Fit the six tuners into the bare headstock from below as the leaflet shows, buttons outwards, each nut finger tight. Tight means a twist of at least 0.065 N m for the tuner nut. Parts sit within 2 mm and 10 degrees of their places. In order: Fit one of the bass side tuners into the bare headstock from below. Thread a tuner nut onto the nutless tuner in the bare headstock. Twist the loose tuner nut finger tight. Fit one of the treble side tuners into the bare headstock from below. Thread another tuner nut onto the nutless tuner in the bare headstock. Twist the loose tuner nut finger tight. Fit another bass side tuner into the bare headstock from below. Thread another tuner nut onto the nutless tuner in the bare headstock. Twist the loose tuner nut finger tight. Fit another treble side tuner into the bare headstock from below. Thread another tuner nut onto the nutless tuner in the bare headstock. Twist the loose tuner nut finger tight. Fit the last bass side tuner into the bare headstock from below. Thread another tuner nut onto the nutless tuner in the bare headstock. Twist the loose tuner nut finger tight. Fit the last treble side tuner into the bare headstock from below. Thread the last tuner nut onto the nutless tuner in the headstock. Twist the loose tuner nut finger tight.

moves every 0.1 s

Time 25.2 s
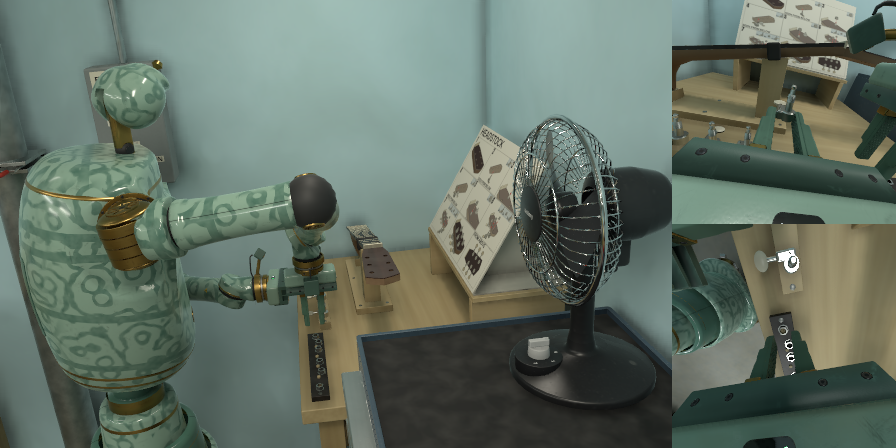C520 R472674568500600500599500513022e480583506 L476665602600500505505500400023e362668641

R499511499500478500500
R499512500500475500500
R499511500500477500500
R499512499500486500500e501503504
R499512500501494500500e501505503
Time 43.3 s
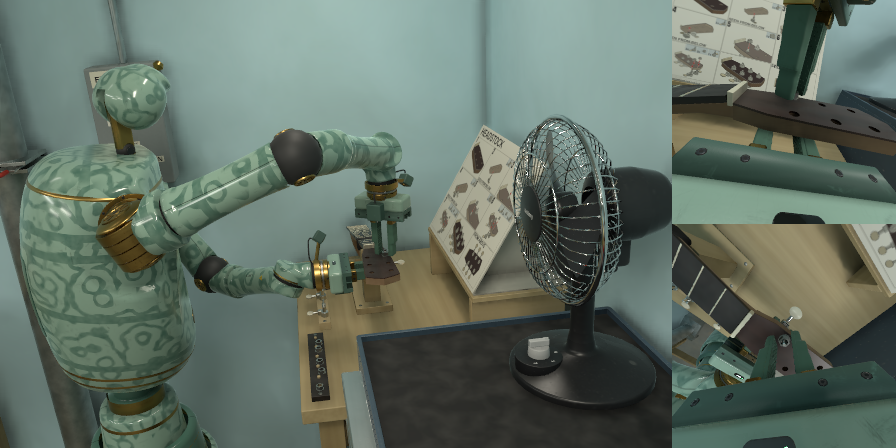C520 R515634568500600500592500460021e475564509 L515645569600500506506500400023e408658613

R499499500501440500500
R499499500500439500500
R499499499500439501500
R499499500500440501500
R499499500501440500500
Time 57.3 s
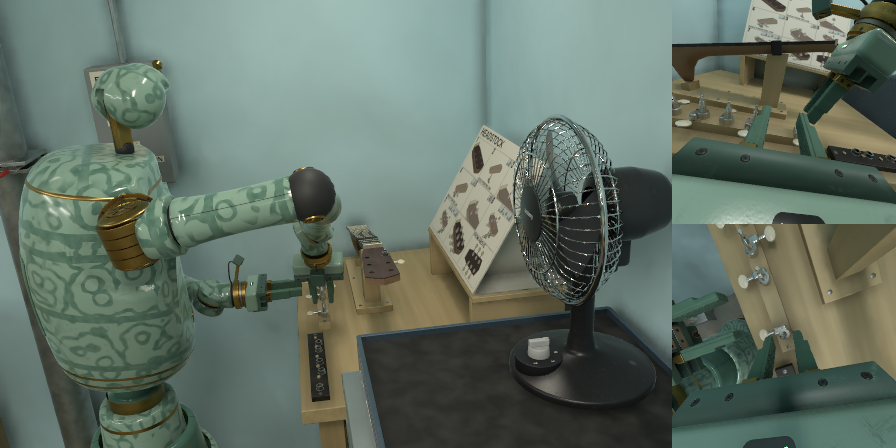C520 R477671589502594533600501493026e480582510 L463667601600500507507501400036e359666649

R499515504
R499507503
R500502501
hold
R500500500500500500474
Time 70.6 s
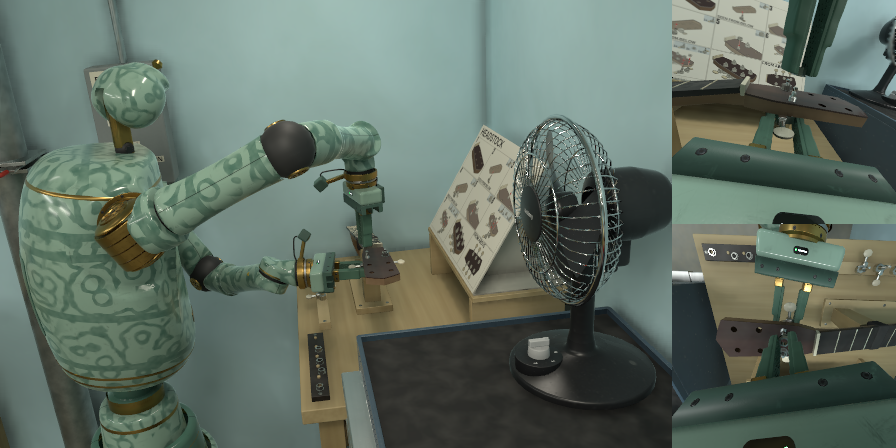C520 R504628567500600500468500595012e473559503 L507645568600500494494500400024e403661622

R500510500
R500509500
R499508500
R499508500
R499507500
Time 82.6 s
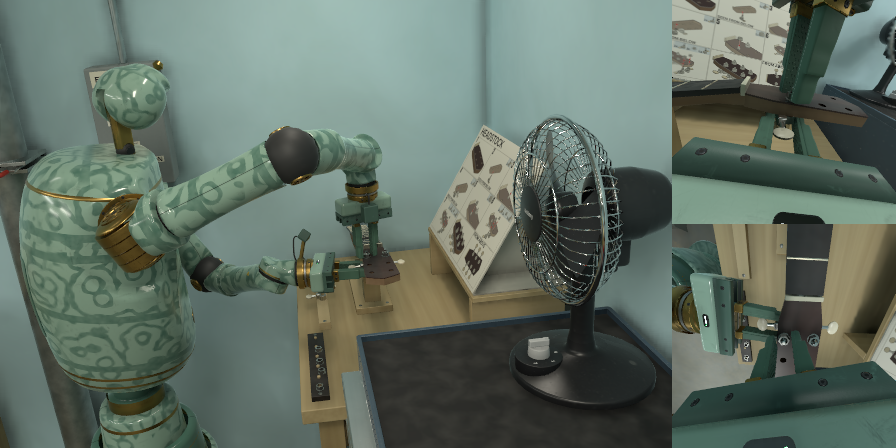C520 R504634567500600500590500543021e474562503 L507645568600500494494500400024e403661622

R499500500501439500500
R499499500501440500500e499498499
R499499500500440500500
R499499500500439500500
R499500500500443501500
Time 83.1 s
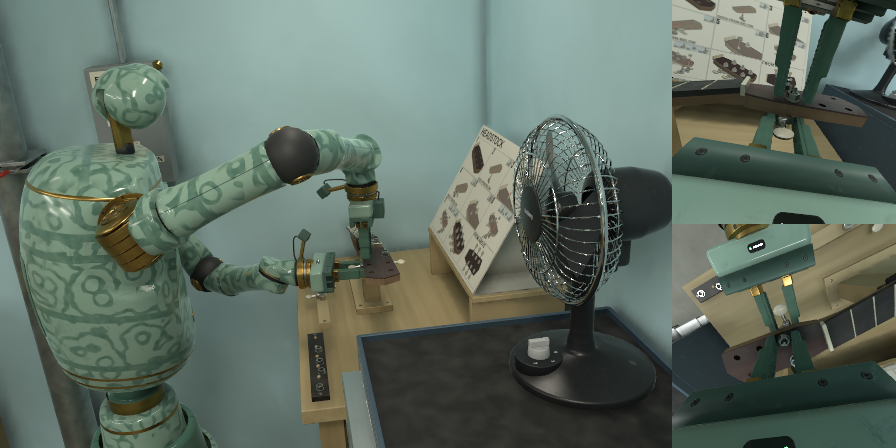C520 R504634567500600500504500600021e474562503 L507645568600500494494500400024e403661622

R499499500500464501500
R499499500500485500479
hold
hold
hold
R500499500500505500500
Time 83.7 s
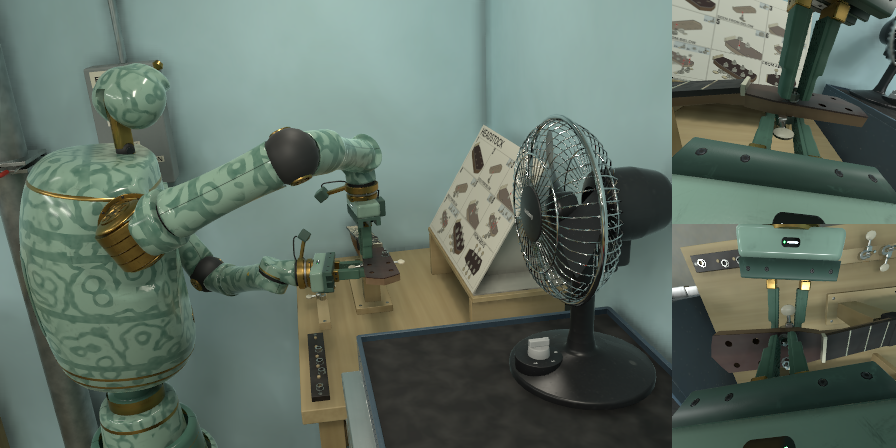C520 R504634567500600500481500598012e475562503 L507645568600500494494500400024e403661622

R500499500500525500500
R500499500499548500500
R499500500499560499500
R499500499499562499500e499498500
R499500499500561499500
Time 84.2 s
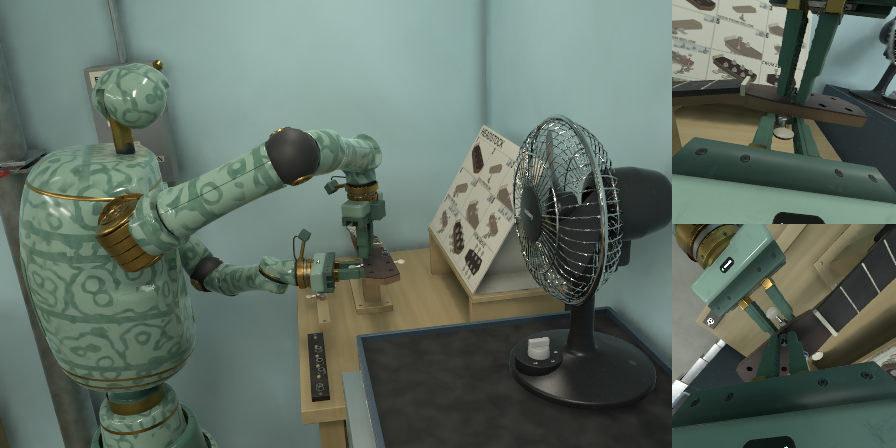C520 R504634567500600500547500588012e474562503 L507645568600500494494500400024e403661622

R499500499500562500500
R499500500499563500500
R499500499499563500500e499496504
R499500499499563499500
R499500499499562499500
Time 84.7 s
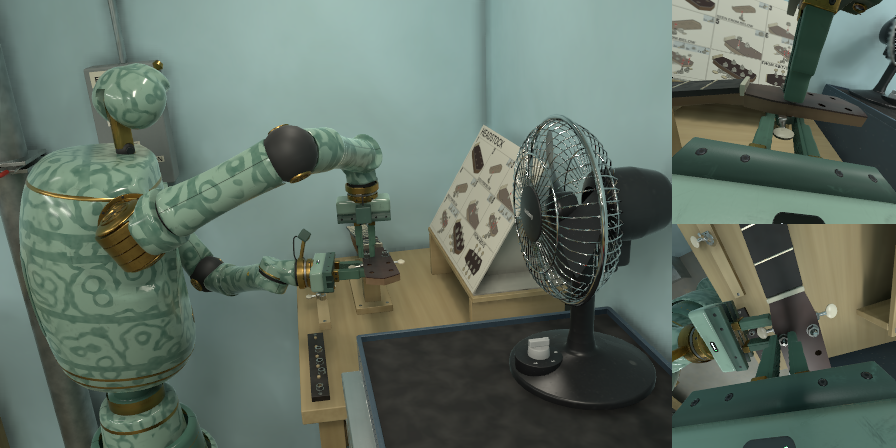C520 R504634567500600501599500484012e474561504 L507645568600500493493500400024e403661622

R499500499499562500500
R498500499499562500500
R498500500499563500500
R498500500499562500500
R498500500499562500500
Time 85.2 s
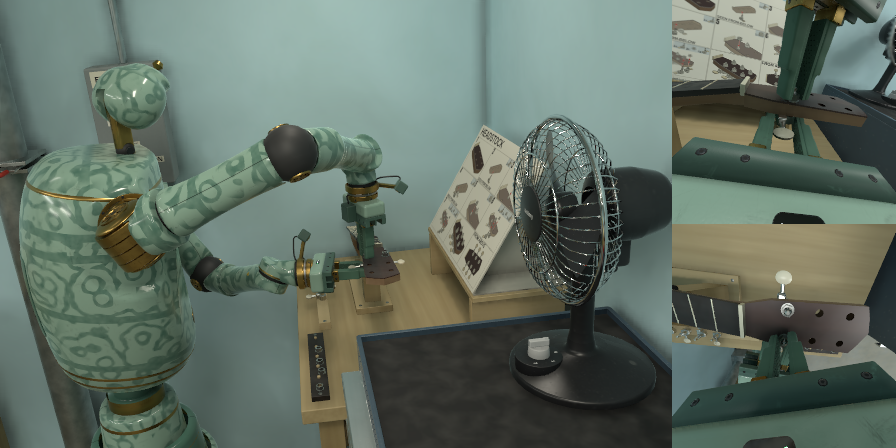C520 R505634567500600500529500404012e474561504 L507645568600500494494500400024e403661622

R498500500499562500500
R498500500499562500500e498496502
R498500500499562500500
R498500500499562500500
R498500500499563500500
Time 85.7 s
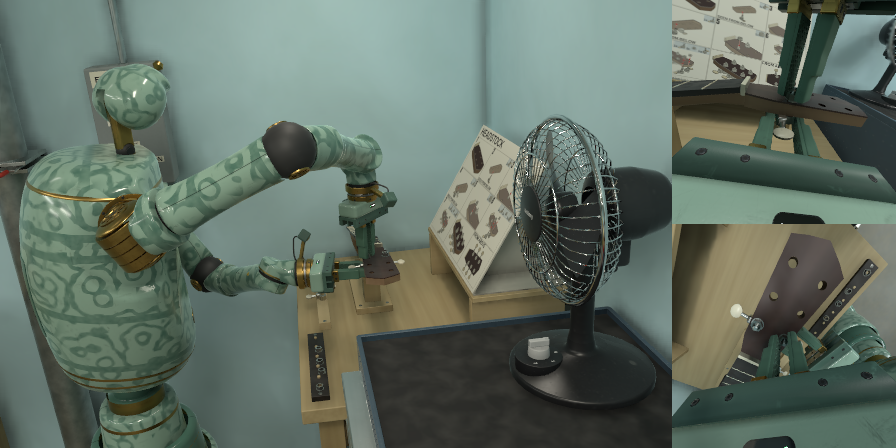C520 R504635567500600500427500431012e474560505 L507645568600500494494500400024e403662622

R498500500500563500500
R499500500500558500500
R499500500500537500500
R499500500499515500500
hold
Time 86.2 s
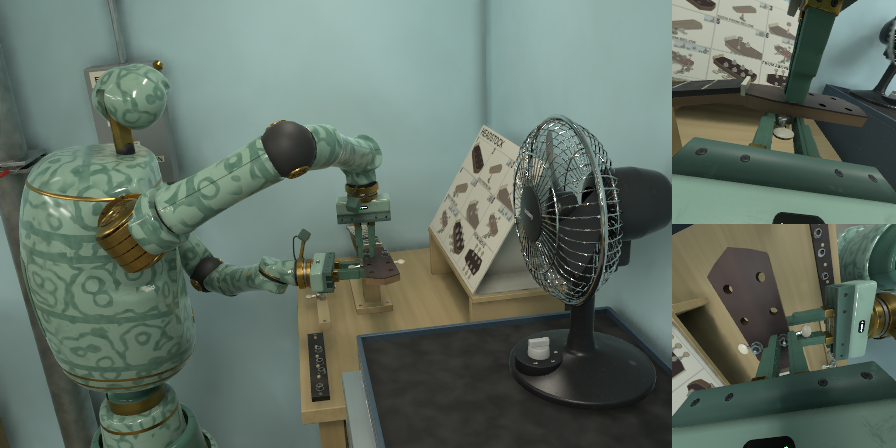C520 R504635567500600500400500503012e473559505 L507645568600500494494500400024e403662622

hold
R499500500500500500510
R499500500500500500509
hold
hold
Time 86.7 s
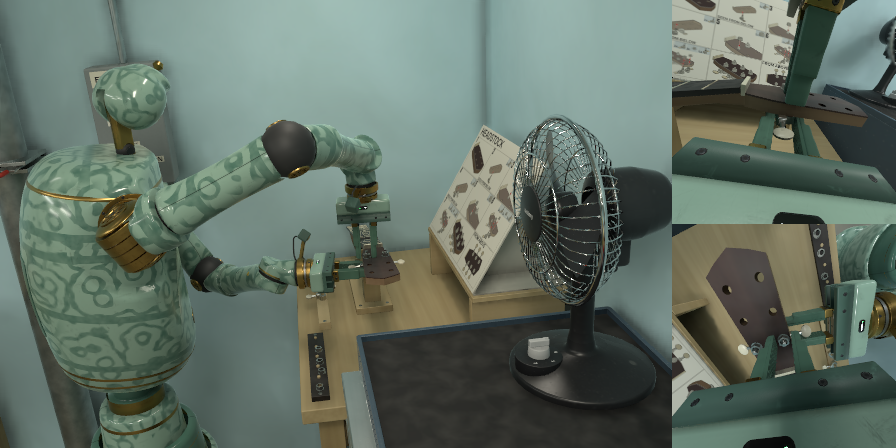C520 R504635567500600500400500503021e473559505 L507645568600500494494500400024e403662622

R499499500500496500500
R499499500501476500500
R499499500501455501500
R500499500500444501500
R500499500500442500500
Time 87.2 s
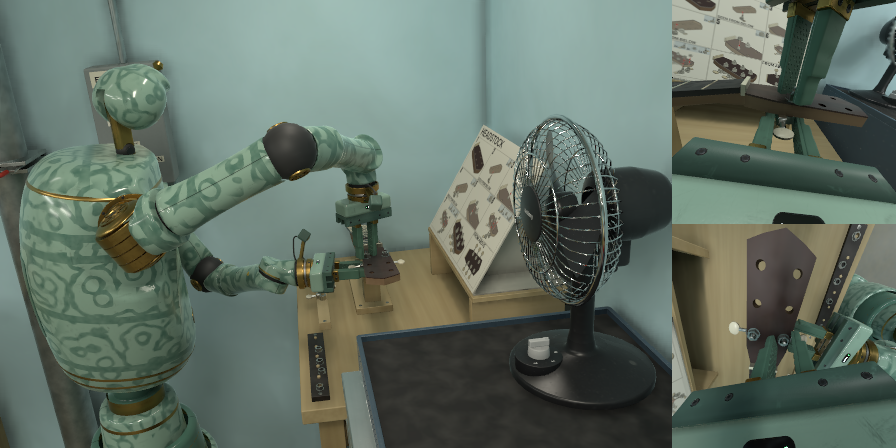C520 R504635567499600500418499443021e474560504 L507645568600500494494500400024e403662622

R499499500501442500500e499498499
R499499499501442500500
R499499500500442500500
R499500500500442500500
R500500500500441500500
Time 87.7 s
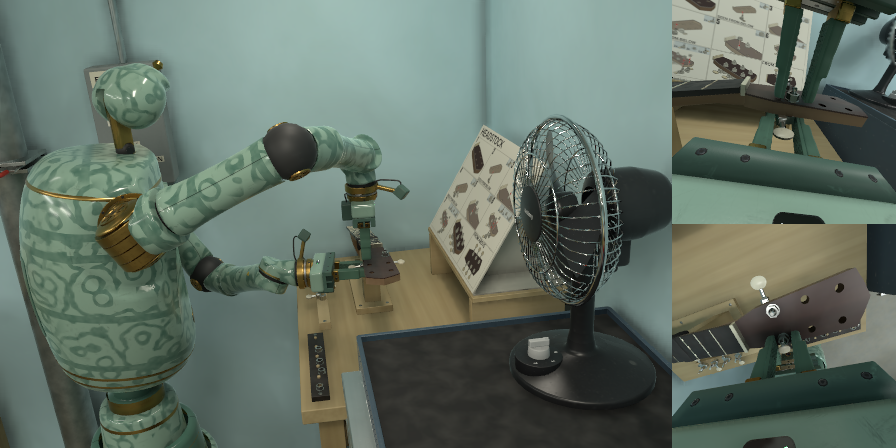C520 R504635567500600500508500400021e474560504 L507645568600500494494500400024e403661622

R500500500501442500500
R499499500501442501500
R499499500500442501500
R499499500500442500500
R499499500501442500500
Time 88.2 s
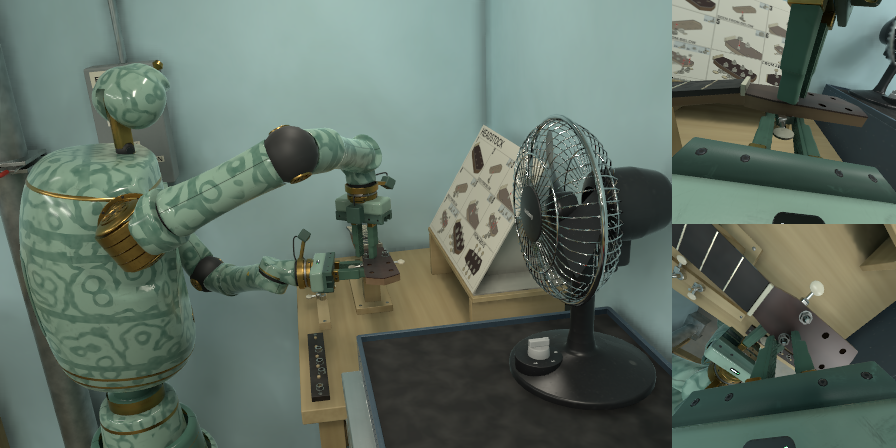C520 R504635567500600500590500457021e474561504 L507645568600500494494500400024e403661622

R499499500501441500500
R499500500500442501500
R499500500500442501500
R500499500501442500500
R500499500501442500500e499498500
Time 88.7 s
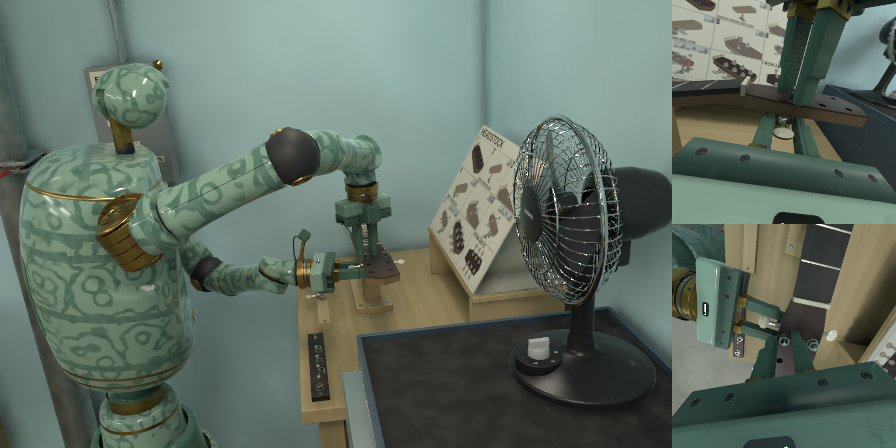C520 R504635567500600500582500557021e475562503 L507645568600500494494500400024e403661622

R499499500500445500500
R499499500500465500500
R499499500500487501479
hold
R499499500500500500500
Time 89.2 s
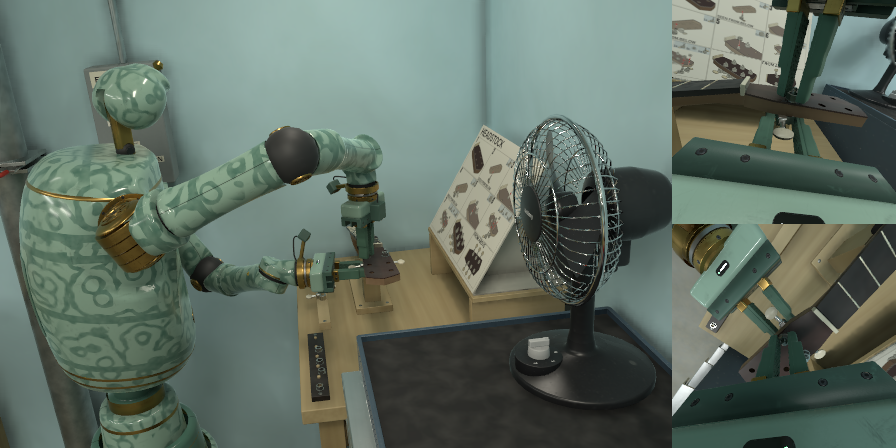C520 R504635567500600500553500585012e474562503 L507645568600500494494500400024e403661622

hold
R499500500500504500500
R499500500500525500500
R499500500500547500500
R499500500500558500500
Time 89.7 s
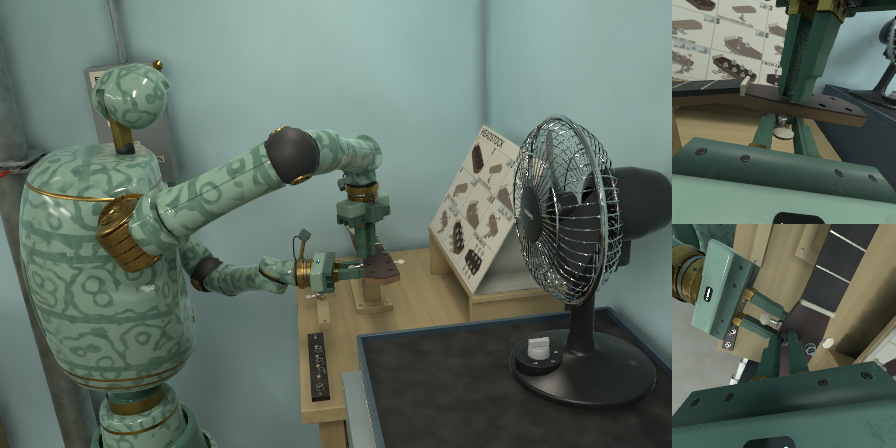C520 R504635567500600501584500554012e474562503 L507645568600500494494500400024e403661622

R499500500499560500500
R499500500499561499500
R499500500499562499500e499497502
R499500500500561500500
R499500500499561500500
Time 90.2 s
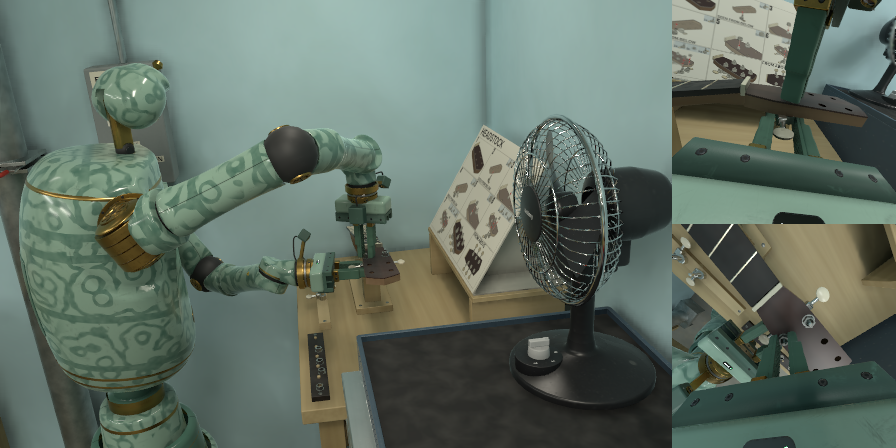C520 R504635567500600500592500461012e474561503 L507645568600500494494500400024e403661622

R499500500499561500500
R499500500499561499500
R499500500500561499500e499497502
R499500500499561500500
R499500500499561500500
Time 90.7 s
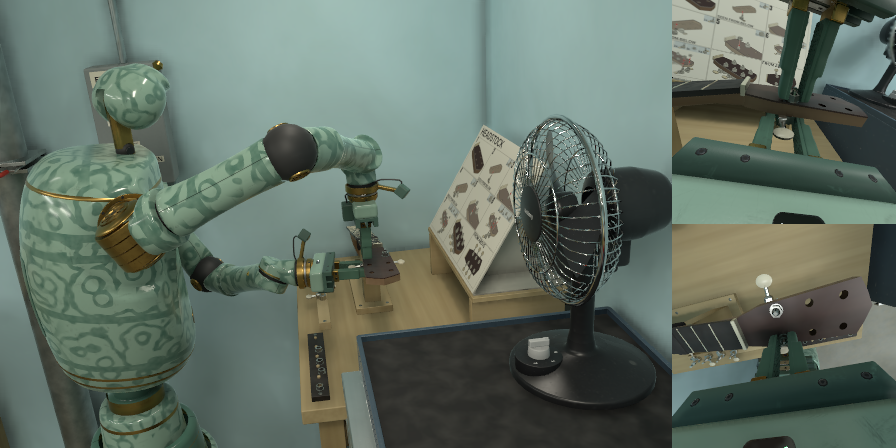C520 R504635567500600500496500400012e474560504 L507645568600500494494500400024e403661622

R499500500499561500500
R499500500500561499500
R499500500499561499500
R499500500499561500500
R499500500500559500500e499497502
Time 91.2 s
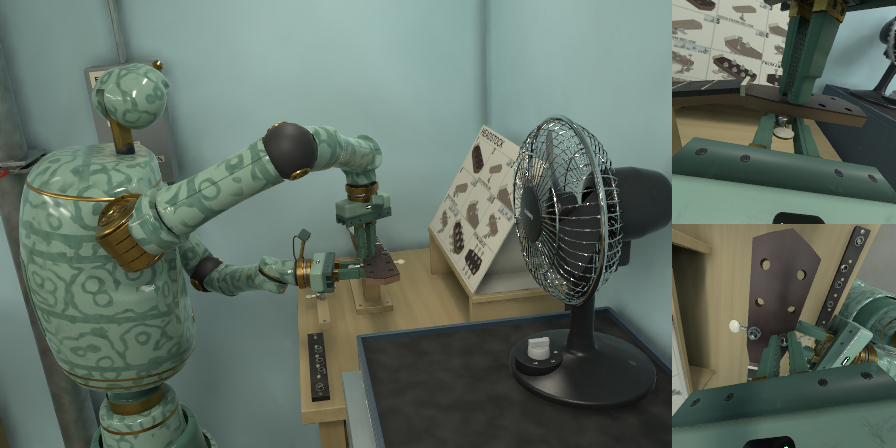C520 R504635567500600500409500458012e474560505 L507645568600500494494500400024e403661622

R499500500500550500500
R499500500500539500500
R499500500500522500500
R499500500500508500500
hold
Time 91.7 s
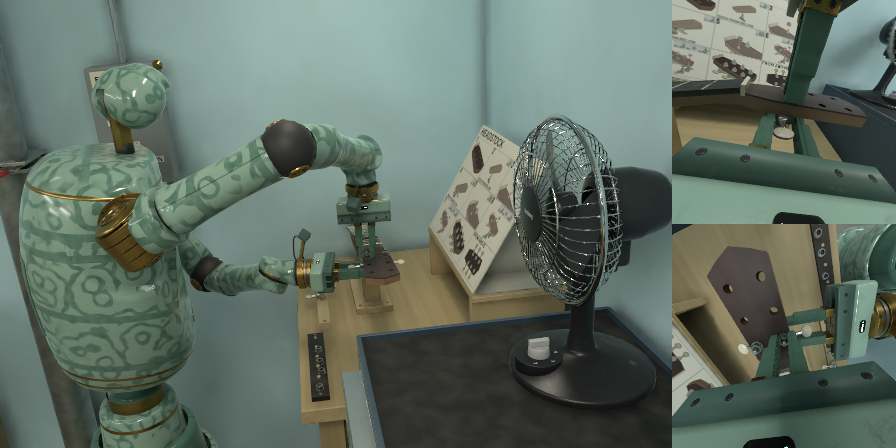C520 R504635567500600500400500502012e473559505 L507645568600500494494500400024e403661622

hold
R499500500500500500510 L500499500500500499510
L500499500500500499504
hold
hold
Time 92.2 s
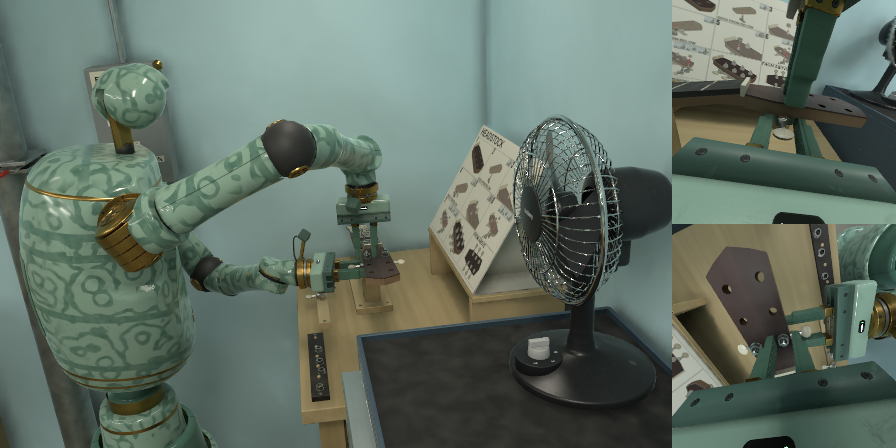C520 R504635567500600500400500503022e473559505 L507645568600500494494500400028e403661622

R499494500 L499503500
R499486500 L499510500
R497481503500494499504 L495517501500499500508
R494482507501482498500 L488522502500498500500
R488489514502468497500 L476521504500496500500
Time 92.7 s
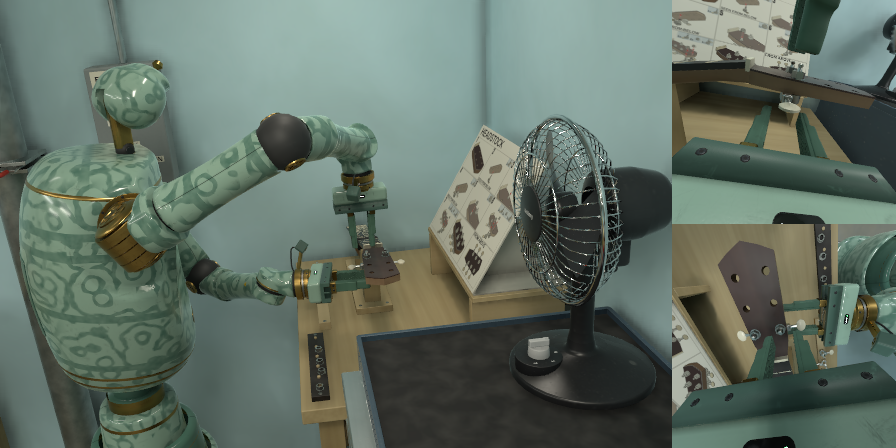C520 R503628569502600501401502486026e472556505 L504652569600500496496500400036e400663622

R483495519503455496500 L462517507500493500500
R480500523504447494500 L455513512500492500500
R478501524504444494500 L455512519500493500500
R479502525504442494500 L460513527500495500500
R479503525504443494500 L466513534
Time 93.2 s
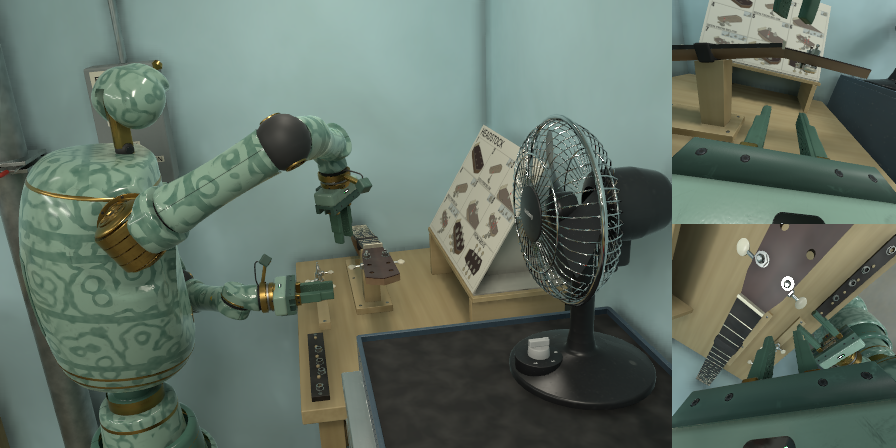C520 R492628580506599512456513411026e472556506 L482659577600500506506500400036e380669625

R480506525504443494500e503506504 L470513539
R482508524504443495500e504508507 L471513541
R483512527504444493500 L473512541
R482520533505448491500 L474512539
R483529537505452489500 L478510533
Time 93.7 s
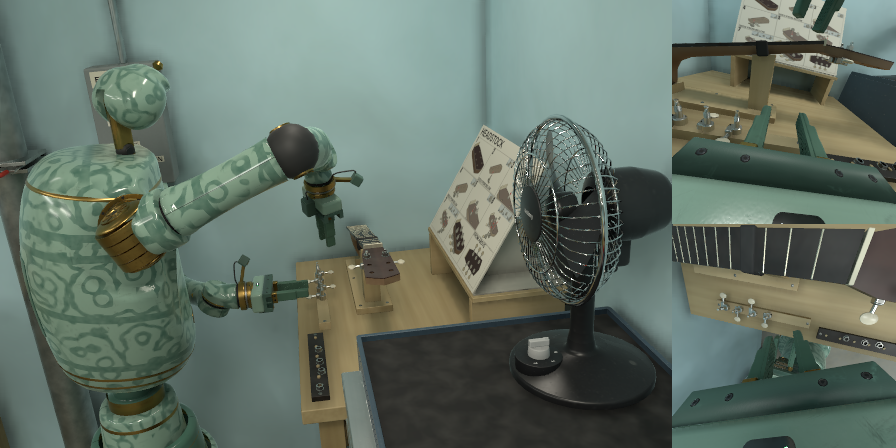C520 R482636595502597523551519416026e474562512 L466666597600500506506500400036e364668644

R487536539505454489500 L484507524
R490540539505456488500 L492503514
R491542539505457488500 L497501505
R491541537505458489500 L499500501
R492537533505462490500
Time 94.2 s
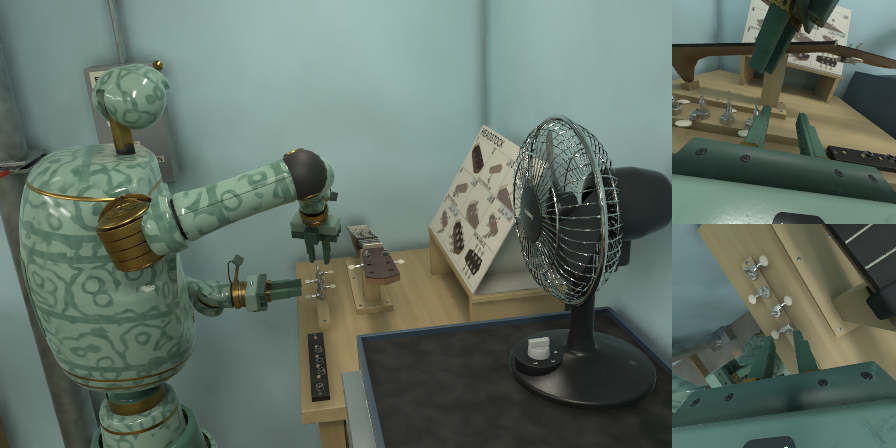C520 R476657615500595532597508479026e477577528 L463667602600500506506500400036e358666650

R494530526505469491500
R496520518503479494500
R498510510502489496500
R500503504501496498500
R500501500
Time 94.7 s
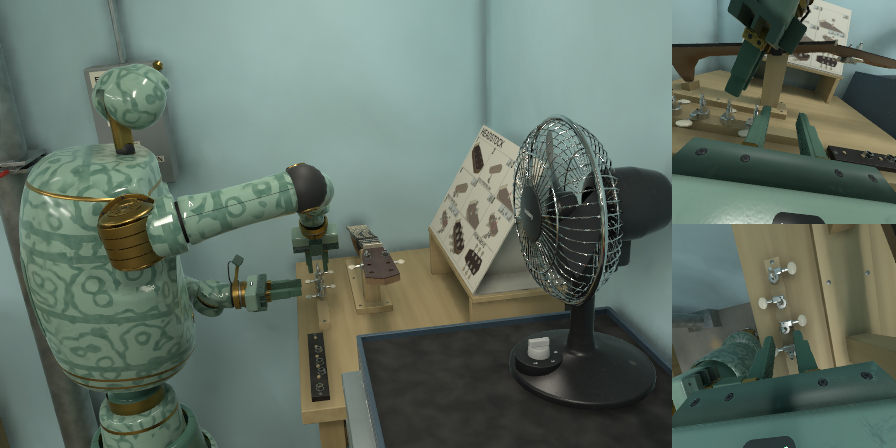C520 R474664622498594535600500506026e476585535 L463667601600500506506500400036e358666650

hold
hold
hold
R500499500
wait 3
R499505501
R499511503
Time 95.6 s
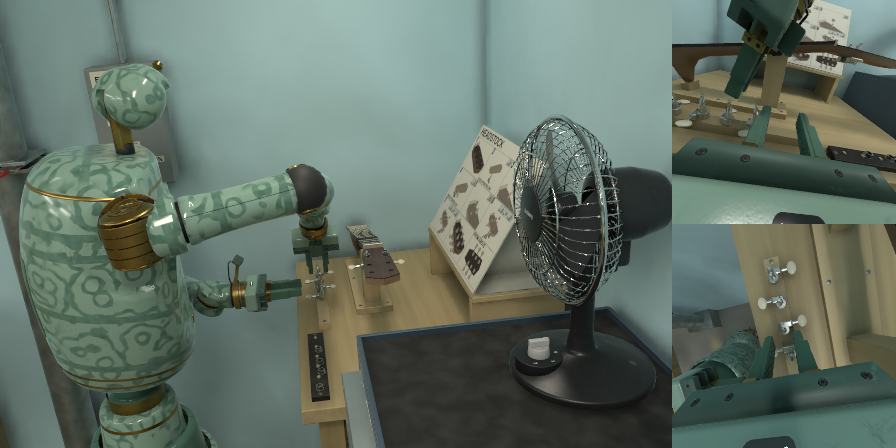C520 R474666622498594535600500506026e476586535 L463667601600500506506500400036e358666650

R499518506
R499521507500501500500
R499520506
R499514505
R500507503
